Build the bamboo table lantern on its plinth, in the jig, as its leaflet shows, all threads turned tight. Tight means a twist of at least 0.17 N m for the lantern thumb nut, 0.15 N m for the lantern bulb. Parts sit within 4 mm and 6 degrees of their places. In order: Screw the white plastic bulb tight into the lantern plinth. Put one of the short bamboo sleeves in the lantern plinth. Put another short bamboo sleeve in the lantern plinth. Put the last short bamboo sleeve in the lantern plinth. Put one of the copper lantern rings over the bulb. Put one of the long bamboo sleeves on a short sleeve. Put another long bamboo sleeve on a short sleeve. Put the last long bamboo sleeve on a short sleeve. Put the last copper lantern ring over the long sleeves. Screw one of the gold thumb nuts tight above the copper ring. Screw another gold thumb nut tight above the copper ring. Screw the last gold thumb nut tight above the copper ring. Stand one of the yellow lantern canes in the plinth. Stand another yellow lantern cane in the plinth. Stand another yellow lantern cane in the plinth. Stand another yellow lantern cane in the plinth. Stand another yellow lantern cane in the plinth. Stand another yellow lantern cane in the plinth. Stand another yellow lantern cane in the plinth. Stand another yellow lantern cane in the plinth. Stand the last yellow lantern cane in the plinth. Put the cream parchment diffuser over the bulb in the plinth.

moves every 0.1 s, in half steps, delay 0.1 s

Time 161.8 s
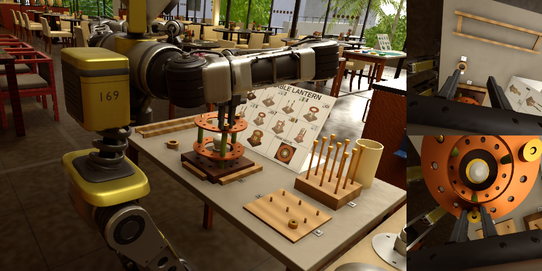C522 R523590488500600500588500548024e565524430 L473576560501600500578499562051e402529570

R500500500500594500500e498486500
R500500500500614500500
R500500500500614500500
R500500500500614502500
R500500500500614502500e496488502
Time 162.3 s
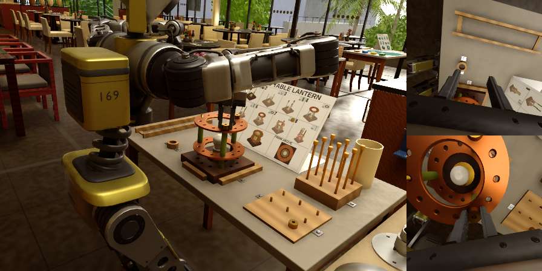C522 R523590488500600500594500465024e565522431 L473576560501600500578499562051e402529570

R500500500500616500500
R500500500500616500500
R500500500500614500504
R500500502500614500500e496486504
R500500502500614500500
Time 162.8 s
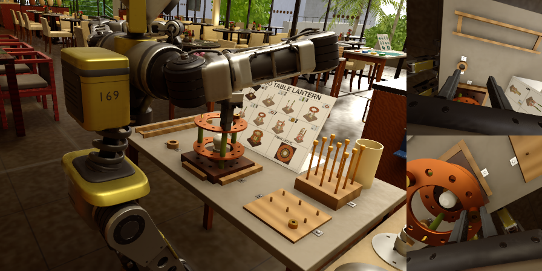C522 R523590488500600500515500401024e564518431 L473576560501600500578499562051e402529570

R500500502500614500500
R500500502500614500500
R500500502500616500500e496484502
R500500502502616500500
R500500502502614500500
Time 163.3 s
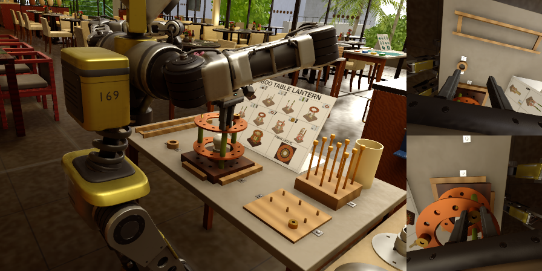C522 R523590488500600500421500439023e563515431 L473576560501600500578499562051e402529570

R500500500500614500500e494484501
R500500500500614500500
R500500500500614500500
R500500500500614500500
R500500500500616500500e492480503
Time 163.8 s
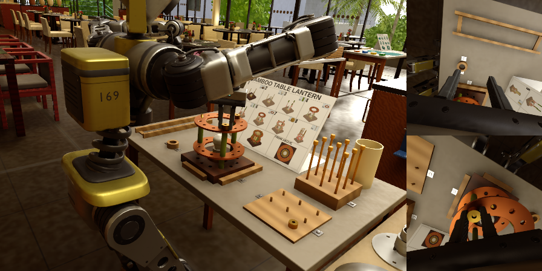C522 R523590488500600500408500539023e562511432 L473576560501600500578499562051e402529570

R500500500500616500500
R500500500500614500500
R500500500500614500500e489478505
R500500500500614500500
R498500500500614500500
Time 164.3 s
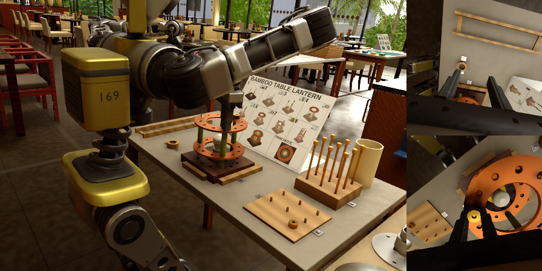C522 R523590488500600500478500598023e560507433 L473576560501600500578499562051e402529570

R498500500500616500500
R498500502500608500510
R500500502500568500500
R500500500
hold
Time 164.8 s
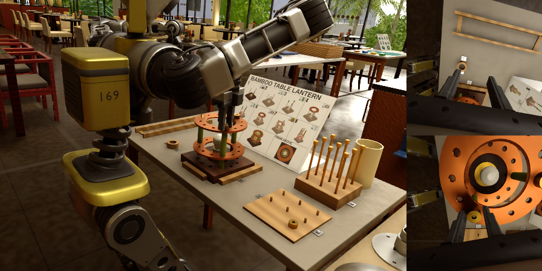C522 R523590488500600500565500576033e557502434 L473576560501600500578499562051e402529570

hold
hold
R500500500500454500500e504504496
R500500500500406500500
R500500500500386500500
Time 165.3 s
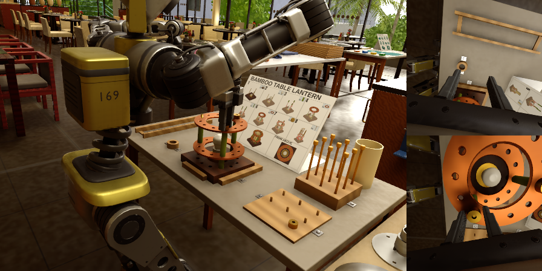C522 R523590488500600500547500588033e557503434 L473576560501600500578499562051e402529569

R500500500500386500500
R500500500500386500500e511518495
R500500500500386500500
R500500500500386500500
R500500500500386500500
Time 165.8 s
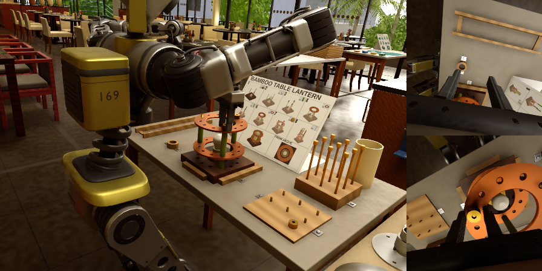C522 R523590488500600500438500578033e561510432 L473576560501600500578499562051e402529569

R502500500500384500500e506514497
R500500500500384500500
R500500500500386500500
R500502500500386500500
R500500500500386500500e504512498
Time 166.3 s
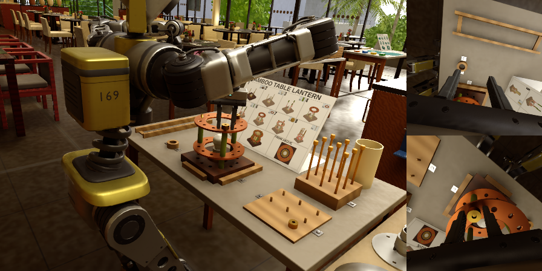C522 R523590488500600500401500484033e563514432 L473576560501600500578499562051e402529569

R500500500500386500500
R500500500500386500500
R500500500500386500500e504512498
R500500500500386500500
R500500500500384500500
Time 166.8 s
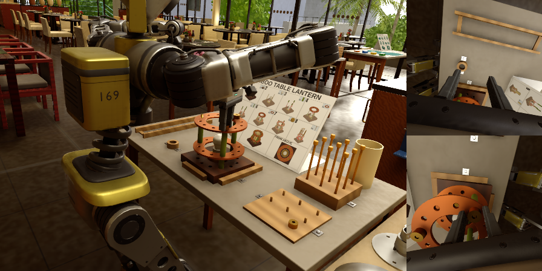C522 R523590488500600500456500410033e564517431 L473576560501600500578499562051e402529569

R500500500500384500500e502512500
R500500500500386500500
R500500502500386500500
R500500500500386500500e502510500
R500500500500386500500
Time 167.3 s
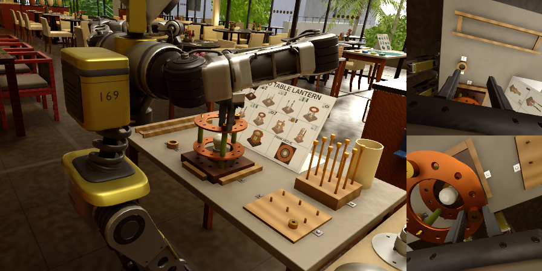C522 R523590488500600500557500418033e565520431 L473576560501600500578499562051e402529569

R500500500500386500500
R500500500500386500500e500506502
R500500500500386500500
R500500500500384500500
R500502500500392500484
